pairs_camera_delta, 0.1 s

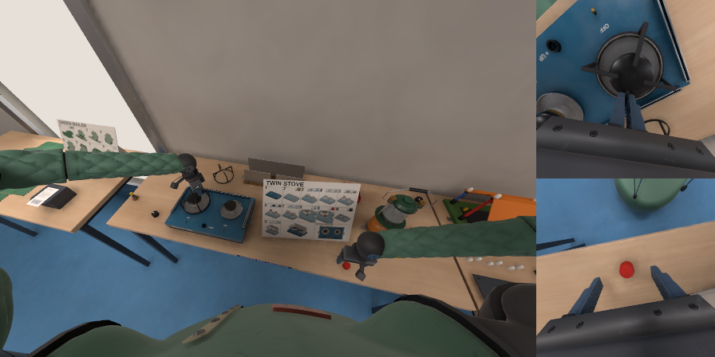R 348 360 760, 0 66 75, -98 -13 12, 84. L -350 72 918, 0 65 76, -54 -64 55, 5. Base. Head -4 49. Camera 859, 0 -66 -75

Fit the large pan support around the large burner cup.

R: position x=+0 y=+0 z=+0 rotation rx=+0.0 ry=+0.1 rz=+0.0 | L: position x=+1 y=+1 z=-1 rotation rx=-0.1 ry=-0.1 rz=+0.1 grip=+17 | base forward=+0 left=+0 turn_left=+0.0
